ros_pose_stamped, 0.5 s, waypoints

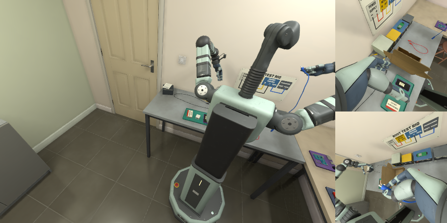R 463 -209 1385, -51 85 -16, 66 26 -70, 3, tips 13 28 104, 13 48 106, 6 38 54, -9 36 48. L 472 250 1172, -61 -42 -68, -79 23 57, 81, tips 13 10 103, 18 -89 104, 3 -89 105, -11 -90 102. Base. Camera -664 -21 1666, 64 43 -64, 60 -80 7
right_pose: {position: {x: 0.4630, y: -0.2092, z: 1.3846}, orientation: {x: -0.601, y: -0.469, z: -0.078, w: 0.642}}
right_gripper: {position: 0.0027}
right_thumb: {thumb_x: 0.0128, thumb_y: 0.0276, thumb_z: 0.1042}
right_index: {index_x: 0.0133, index_y: 0.0481, index_z: 0.1058}
right_middle: {middle_x: 0.0056, middle_y: 0.0377, middle_z: 0.0537}
right_ring: {ring_x: -0.0088, ring_y: 0.0362, ring_z: 0.0475}
left_pose: {position: {x: 0.4720, y: 0.2498, z: 1.1724}, orientation: {x: 0.619, y: -0.674, z: -0.056, w: 0.399}}
left_gripper: {position: 0.0806}
left_thumb: {thumb_x: 0.0126, thumb_y: 0.0103, thumb_z: 0.1033}
left_index: {index_x: 0.0177, index_y: -0.0890, index_z: 0.1043}
left_middle: {middle_x: 0.0033, middle_y: -0.0895, middle_z: 0.1053}
left_ring: {ring_x: -0.0106, ring_y: -0.0901, ring_z: 0.1021}
base: {forward: 0.0000, left: 0.0000, turn_left: 0.000}

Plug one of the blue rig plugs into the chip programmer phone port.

right_pose: {position: {x: 0.4639, y: -0.2090, z: 1.3842}, orientation: {x: -0.601, y: -0.469, z: -0.078, w: 0.642}}
right_gripper: {position: 0.0000}
right_thumb: {thumb_x: 0.0150, thumb_y: 0.0358, thumb_z: 0.1021}
right_index: {index_x: 0.0144, index_y: 0.0396, index_z: 0.1026}
right_middle: {middle_x: 0.0056, middle_y: 0.0377, middle_z: 0.0536}
right_ring: {ring_x: -0.0088, ring_y: 0.0353, ring_z: 0.0474}
left_pose: {position: {x: 0.4731, y: 0.2499, z: 1.1719}, orientation: {x: 0.619, y: -0.674, z: -0.057, w: 0.399}}
base: {forward: 0.0188, left: -0.0129, turn_left: 0.000}
